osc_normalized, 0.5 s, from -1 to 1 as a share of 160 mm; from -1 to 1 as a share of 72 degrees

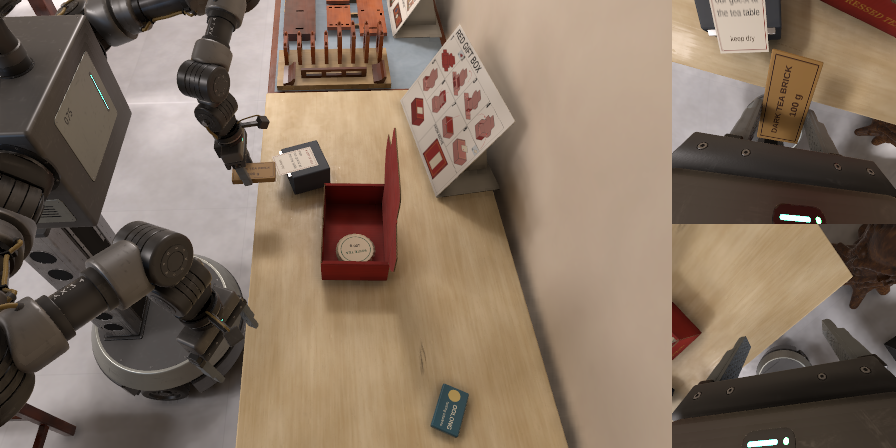R 436 -445 218, 23 -13 -96, -48 -87 0, 101. L 415 51 144, 17 1 -99, 4 -100 0, 57. Base. Camera 609 -751 1028, 2 58 -82, 100 -5 0

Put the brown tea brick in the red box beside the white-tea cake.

[0.000, 0.000, 0.001, 0.000, 0.000, 0.000, -0.84, 0.002, 0.000, -0.001, 0.000, 0.000, 0.000, 0.07, 0.591, -0.039, -0.111]
